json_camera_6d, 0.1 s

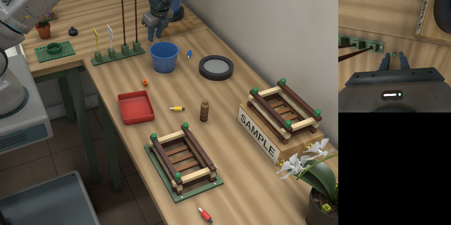R -57 -294 1419, -16 56 81, 77 -44 46, 26. Base. Camera 828, 1 -72 -69
{"arm": {"position": [-0.057, -0.294, 1.419], "rotation": [-0.620, -0.699, 0.358, 0.767, -0.444, 0.462], "gripper": 0.026}, "base": [0.000, 0.000, 0.000]}

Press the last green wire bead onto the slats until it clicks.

{"arm": {"position": [-0.059, -0.278, 1.434], "rotation": [-0.620, -0.699, 0.357, 0.768, -0.445, 0.462], "gripper": 0.026}, "base": [0.000, 0.000, 0.000]}
